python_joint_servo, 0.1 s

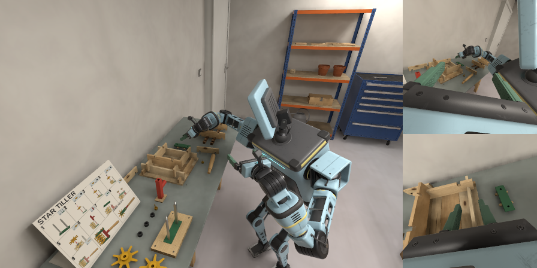R joints -30 84 76 130 -133 93 76, 442 -559 183, 51 -58 -64, -75 -66 -1, 40. L joints 100 28 -23 102 -56 72 -26, 453 69 407, -18 -98 -7, -98 19 -2, 110. Torso joints 341. Base. Camera 977 642 927, -43 -76 -48, -87 50 -1
right.servo_j([-0.521, 1.467, 1.328, 2.266, -2.321, 1.627, 1.333])
right.gripper.move(0.040)
left.servo_j([1.750, 0.483, -0.405, 1.779, -0.975, 1.254, -0.459])
left.gripper.move(0.110)
torso.move(0.341)
base.move(0.000, 0.000, 0.000)

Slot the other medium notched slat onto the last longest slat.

right.servo_j([-0.594, 1.286, 1.441, 2.339, -2.303, 1.594, 1.221])
left.servo_j([1.753, 0.483, -0.406, 1.778, -0.976, 1.254, -0.458])
